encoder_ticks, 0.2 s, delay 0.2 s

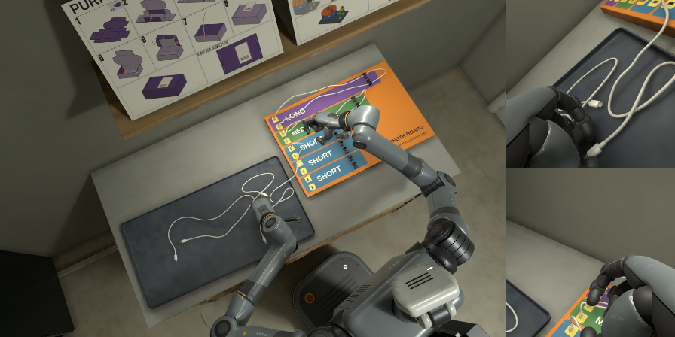R joints 19 42 -5 115 57 -75 40, 595 -215 177, -2 51 -86, 100 3 -1, 13, tips 17 26 108, 26 67 109, 6 44 75, -13 40 67. L joints 45 52 -76 117 18 -67 75, 527 70 9, 2 6 -100, -98 21 -1, 9, tips 18 -28 108, 25 -64 110, 6 -44 74, -13 -40 66. Torso joints 649. Base. Camera 286 218 1508, 25 -14 -96, -63 -77 -5
2261,2530,1989,3358,2693,1193,2498,13,17,26,108,26,67,109,6,44,75,-13,40,67,2563,2637,1188,3380,2255,1284,2897,9,18,-28,108,25,-64,110,6,-44,74,-13,-40,66,649,0,0,2048

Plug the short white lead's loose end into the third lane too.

2261,2530,1988,3358,2693,1193,2498,13,18,26,107,26,67,109,6,44,75,-13,40,66,2540,2615,1215,3369,2250,1231,2978,9,18,-28,107,26,-64,109,6,-44,74,-13,-41,66,649,0,0,2048
